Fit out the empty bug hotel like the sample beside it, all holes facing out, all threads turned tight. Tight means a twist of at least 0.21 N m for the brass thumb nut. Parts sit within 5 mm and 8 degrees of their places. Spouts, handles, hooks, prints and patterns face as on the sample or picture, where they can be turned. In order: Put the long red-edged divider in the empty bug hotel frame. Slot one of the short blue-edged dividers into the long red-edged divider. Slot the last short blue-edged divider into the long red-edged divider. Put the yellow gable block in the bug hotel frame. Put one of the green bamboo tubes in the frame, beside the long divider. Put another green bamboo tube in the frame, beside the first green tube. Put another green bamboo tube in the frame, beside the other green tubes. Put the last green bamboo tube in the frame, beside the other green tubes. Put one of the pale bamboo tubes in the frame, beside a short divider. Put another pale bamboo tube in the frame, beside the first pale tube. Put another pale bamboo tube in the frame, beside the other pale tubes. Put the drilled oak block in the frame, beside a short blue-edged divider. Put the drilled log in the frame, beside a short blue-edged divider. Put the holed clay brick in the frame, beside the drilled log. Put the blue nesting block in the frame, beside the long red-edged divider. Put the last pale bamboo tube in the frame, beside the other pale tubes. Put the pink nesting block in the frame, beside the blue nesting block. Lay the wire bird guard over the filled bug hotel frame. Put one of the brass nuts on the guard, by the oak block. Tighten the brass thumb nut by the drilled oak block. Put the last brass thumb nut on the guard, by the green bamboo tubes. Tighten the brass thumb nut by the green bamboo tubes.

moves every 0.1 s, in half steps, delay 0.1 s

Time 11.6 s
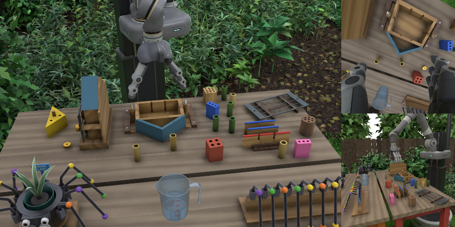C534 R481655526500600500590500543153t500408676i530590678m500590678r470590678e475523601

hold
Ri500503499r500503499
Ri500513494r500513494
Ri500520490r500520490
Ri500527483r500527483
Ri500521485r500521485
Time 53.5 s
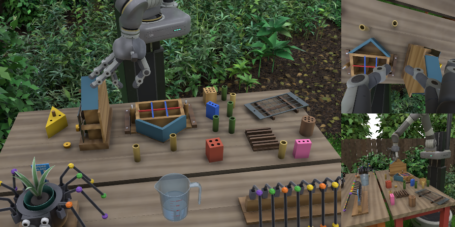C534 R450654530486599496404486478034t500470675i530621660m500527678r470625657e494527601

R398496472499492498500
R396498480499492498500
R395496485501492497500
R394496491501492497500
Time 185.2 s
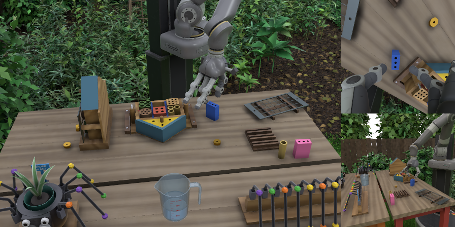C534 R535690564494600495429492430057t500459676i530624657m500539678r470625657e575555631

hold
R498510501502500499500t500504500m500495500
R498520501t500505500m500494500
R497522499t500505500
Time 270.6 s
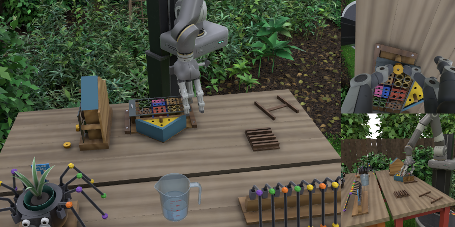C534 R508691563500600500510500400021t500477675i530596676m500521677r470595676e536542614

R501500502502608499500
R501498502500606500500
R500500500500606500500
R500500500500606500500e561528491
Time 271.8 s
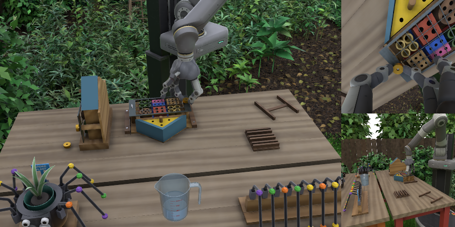C534 R508691563500600500432500574021t500476675i530595676m500521677r470595676e577567608

R500498500500586500500
R500500500500550500500
hold
hold
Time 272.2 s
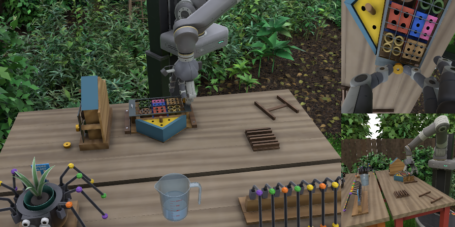C534 R508691563500600500468500595021t500476675i530595676m500521677r470595676e583574607

hold
R500498500500500500500t500508497m500488496
R500498500500496500500t500501500m500498500
R500498500500468500500t500499500m500501500
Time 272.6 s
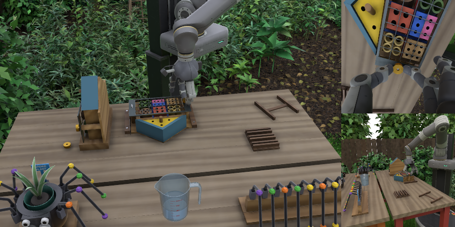C534 R508691563500600500466500594023t500476675i530595676m500522678r470595676e583574607

R498500501500436500500t500498500m500502500
R498500501502412499500t500497499m500503499
R500500500502398499500t500497500
R500500500500394500500t500497500
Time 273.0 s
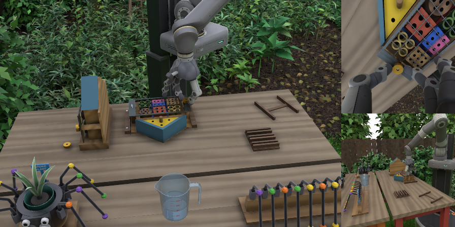C534 R508691563500600500417500556029t500473675i530595676m500525677r470595676e573563608

R500498500500392500500t500498500i500513493m500502500r500514493
R501498502500394500500i500517491r500517491
R500500500499394498500t500499500i500517490r500517490
R500500500499394498500i500515490m500501500r500516489e436462511
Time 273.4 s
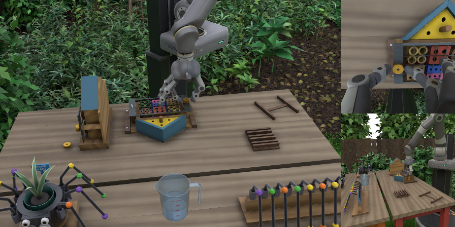C534 R508691563500600500403500475033t500471675i530611668m500526677r470610668e557551611

R500500500500394500500i500513490r500513490
R501500502500394500500r500509493
R500498500500394500500i500505496
R497498499500394500500r500503497
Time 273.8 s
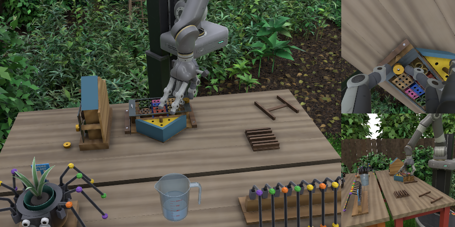C534 R508691563500600500453500412033t500471675i530624658m500527677r470623659e544544613

R500500500500394500500i500501499
R500500500500394500500
R500500500500394500500e467490505
R500500500500394500500
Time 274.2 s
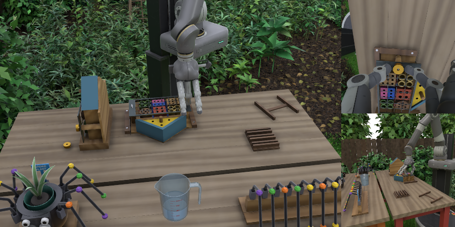C534 R508691563500600500534500406033t500471675i530624657m500527677r470624657e534541615

R501500502500394500500
R498500501500394500500
R500500500500394500500
R502500499500396500500
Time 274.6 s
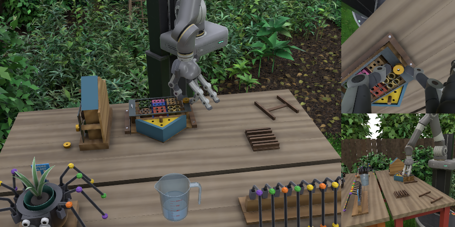C534 R508691563500600500592500462033t500471675i530624657m500527677r470625657e527540616

R500500500500394500500
R498500501500394500500
R500500500500396500500
R500500500500406500500e488500500
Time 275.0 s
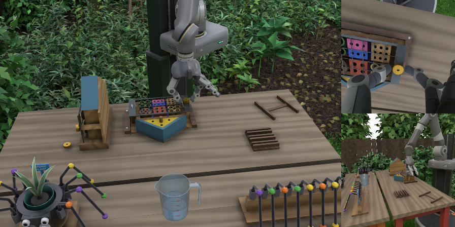C534 R508691563500600500591500542033t500471675i530624657m500527677r470625657e521539616

R500500500500424500500
R500500500502458499500
R500500500500488500500
R500500500
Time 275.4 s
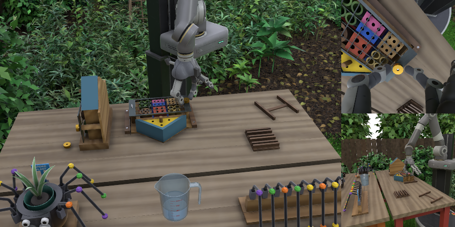C534 R508691563500600500569500572033t500471675i530624657m500527677r470625657e520539616

hold
Rt500503500m500497500
Rt500504500
Rm500496500
R500498500500502500500t500504501m500496501
